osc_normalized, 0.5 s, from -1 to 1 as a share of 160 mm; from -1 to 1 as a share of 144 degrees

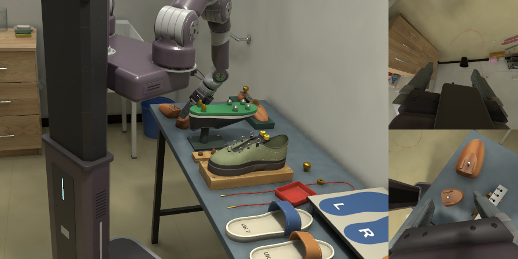R 391 21 874, -14 48 -86, 96 27 0, 94. L 59 522 906, -34 56 -76, -87 -50 2, 94. Base. Camera -788 -989 1563, 69 57 -44, 67 -74 10

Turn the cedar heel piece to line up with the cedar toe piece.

[-0.028, 0.082, -0.277, 0.001, -0.002, 0.004, -1.00, 0.000, 0.000, 0.000, 0.000, 0.000, 0.000, -1.00, 0.000, 0.000, 0.000]
